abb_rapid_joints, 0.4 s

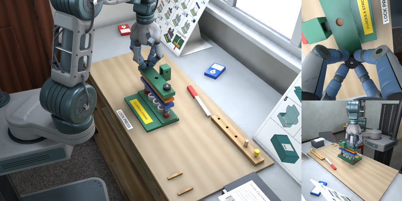R joints 39 -80 13 101 1 67 -89, 472 130 177, 0 -1 -100, -62 78 -1, 21, tips 0 -19 157, 19 0 157, 0 20 157, -21 0 157. Torso joints 539. Base. Camera 217 -793 826, 21 72 -66, 96 -29 -2
MoveAbsJ [39.4,-79.5,12.7,100.6,1.0,67.1,-89.4], vmax, fine, tool0;
g_MoveTo 20.7;
Set_thumb [0.0,-19.3,156.8];
Set_index [18.9,0.0,157.0];
Set_middle [0.0,20.4,157.0];
Set_ring [-20.9,0.0,156.5];
Set_torso [539.3];
Set_base [0.0,0.0,0.0];

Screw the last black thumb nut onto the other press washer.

MoveAbsJ [37.2,-76.6,11.7,101.9,0.0,66.9,-36.0], vmax, fine, tool0;
g_MoveTo 5.7;
Set_thumb [0.0,-10.6,153.2];
Set_index [4.7,0.0,149.8];
Set_middle [-1.0,5.4,149.0];
Set_ring [-7.0,0.0,149.6];
